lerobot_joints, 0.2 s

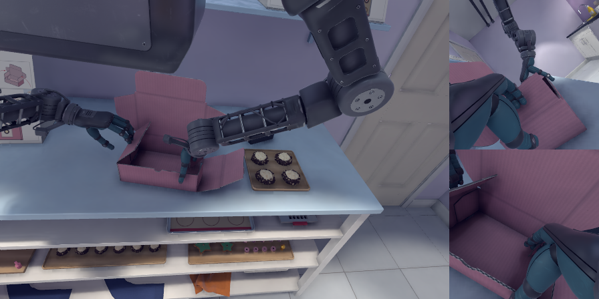R joints 23 50 -102 116 -22 -59 113, 212 -124 58, -10 20 -98, 100 1 -10, 96, tips 16 -10 123, 21 104 125, 4 107 125, -13 106 122. L joints -26 12 -5 97 -97 74 69, 247 87 99, 8 -54 -84, 3 84 -54, 58, tips 15 -10 124, 20 -83 125, 4 -84 125, -12 -84 122. Torso joints 720. Base. Camera -351 -196 624, 77 -6 -64, 3 -99 13
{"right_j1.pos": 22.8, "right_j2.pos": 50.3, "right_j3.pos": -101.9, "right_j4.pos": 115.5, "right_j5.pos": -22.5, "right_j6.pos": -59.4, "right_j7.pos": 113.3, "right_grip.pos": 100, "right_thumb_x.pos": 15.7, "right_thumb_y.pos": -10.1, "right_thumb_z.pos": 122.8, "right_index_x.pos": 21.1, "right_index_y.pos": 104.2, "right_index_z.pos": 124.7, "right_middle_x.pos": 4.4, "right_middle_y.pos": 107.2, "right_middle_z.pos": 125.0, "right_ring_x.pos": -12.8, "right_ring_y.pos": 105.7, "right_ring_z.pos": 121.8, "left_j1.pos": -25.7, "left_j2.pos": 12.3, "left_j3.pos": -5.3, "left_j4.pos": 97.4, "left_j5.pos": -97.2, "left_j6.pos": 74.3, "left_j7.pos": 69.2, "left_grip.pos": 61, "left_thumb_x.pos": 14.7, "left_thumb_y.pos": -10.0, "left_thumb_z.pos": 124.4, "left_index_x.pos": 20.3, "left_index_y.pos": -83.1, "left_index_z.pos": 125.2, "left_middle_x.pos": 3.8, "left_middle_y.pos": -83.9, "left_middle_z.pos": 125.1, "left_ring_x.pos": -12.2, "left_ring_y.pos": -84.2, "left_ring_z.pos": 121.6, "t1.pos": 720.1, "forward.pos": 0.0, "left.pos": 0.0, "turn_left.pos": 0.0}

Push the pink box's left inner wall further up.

{"right_j1.pos": 22.6, "right_j2.pos": 50.0, "right_j3.pos": -101.8, "right_j4.pos": 114.6, "right_j5.pos": -23.3, "right_j6.pos": -58.7, "right_j7.pos": 113.8, "right_grip.pos": 93, "right_thumb_x.pos": 14.7, "right_thumb_y.pos": -8.3, "right_thumb_z.pos": 124.2, "right_index_x.pos": 21.2, "right_index_y.pos": 103.2, "right_index_z.pos": 125.7, "right_middle_x.pos": 0.4, "right_middle_y.pos": 90.2, "right_middle_z.pos": 127.0, "right_ring_x.pos": -4.8, "right_ring_y.pos": 119.2, "right_ring_z.pos": 115.8, "left_j1.pos": -25.7, "left_j2.pos": 12.3, "left_j3.pos": -5.3, "left_j4.pos": 97.4, "left_j5.pos": -97.5, "left_j6.pos": 74.1, "left_j7.pos": 69.2, "left_grip.pos": 60, "left_thumb_x.pos": 14.8, "left_thumb_y.pos": -9.9, "left_thumb_z.pos": 124.4, "left_index_x.pos": 20.4, "left_index_y.pos": -82.1, "left_index_z.pos": 126.2, "left_middle_x.pos": 3.7, "left_middle_y.pos": -83.7, "left_middle_z.pos": 125.0, "left_ring_x.pos": -12.1, "left_ring_y.pos": -84.4, "left_ring_z.pos": 121.6, "t1.pos": 720.0, "forward.pos": 0.0, "left.pos": 0.1, "turn_left.pos": 0.0}
